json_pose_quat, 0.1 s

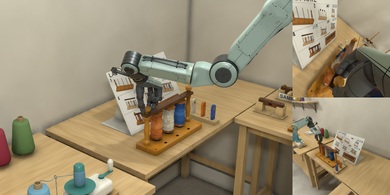R 571 249 197, 0 0 -100, 28 -96 0, 34, tips 19 29 149, 31 83 150, 8 83 150, -13 48 79. Base. Camera -879 1332 1013, 74 -55 -39, -59 -80 1
{"arm": {"position": [0.571, 0.249, 0.197], "rotation": [0.002, -0.990, -0.143, 0.000], "gripper": 0.034, "thumb": [0.019, 0.029, 0.149], "index": [0.031, 0.083, 0.150], "middle": [0.008, 0.083, 0.150], "ring": [-0.013, 0.048, 0.079]}, "base": [0.000, 0.000, 0.000]}

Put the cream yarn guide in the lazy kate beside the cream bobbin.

{"arm": {"position": [0.572, 0.248, 0.220], "gripper": 0.035, "thumb": [0.019, 0.030, 0.149], "middle": [0.009, 0.083, 0.150], "ring": [-0.013, 0.048, 0.080]}}
